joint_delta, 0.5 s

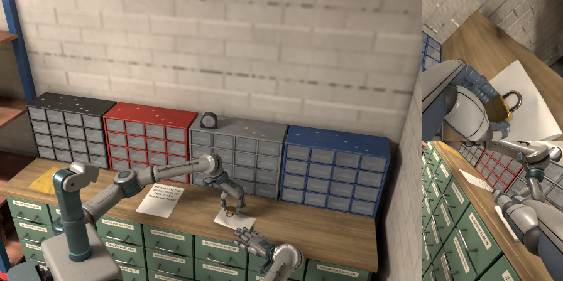R joints 76 52 119 73 -17 -99 -32, 569 -175 1043, -7 39 -92, 10 92 38, 26, tips 55 104 75, 27 140 92, 4 150 97, -18 142 92, -40 120 82. L joints 96 25 97 58 -54 -81 1, 682 59 1048, -2 1 -100, -59 81 1, 35, tips 15 -18 122, 21 -67 123, 3 -68 123, -13 -60 120, -28 -62 108. Torso joints 786. Camera -149 -976 2152, 49 71 -51, 82 -57 0

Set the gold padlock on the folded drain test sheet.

R500500500500500500500499t500500500i500500500m500500500r500500500l500499499 L478499483510479547484485t502474492i500516496m501510497r500502500l500502500
